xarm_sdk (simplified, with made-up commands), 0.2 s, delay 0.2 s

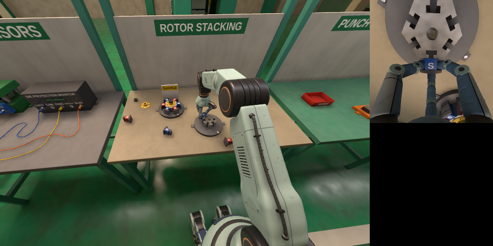R 605 -24 51, -5 -3 -100, 4 100 -3, 18, tips 0 -21 146, 16 9 146, -10 6 146. Base. Camera 50 196 639, 64 -12 -76, -18 -98 0
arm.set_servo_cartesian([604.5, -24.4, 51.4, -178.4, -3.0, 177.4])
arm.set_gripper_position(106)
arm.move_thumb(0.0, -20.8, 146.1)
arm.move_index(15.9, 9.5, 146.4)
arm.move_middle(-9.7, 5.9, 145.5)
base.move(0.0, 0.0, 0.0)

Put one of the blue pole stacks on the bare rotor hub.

arm.set_servo_cartesian([604.1, -24.7, 64.9, -178.3, -3.1, 177.4])
arm.set_gripper_position(214)
arm.move_thumb(0.0, -33.1, 146.4)
arm.move_index(26.8, 15.2, 146.8)
arm.move_middle(-23.4, 14.0, 145.8)
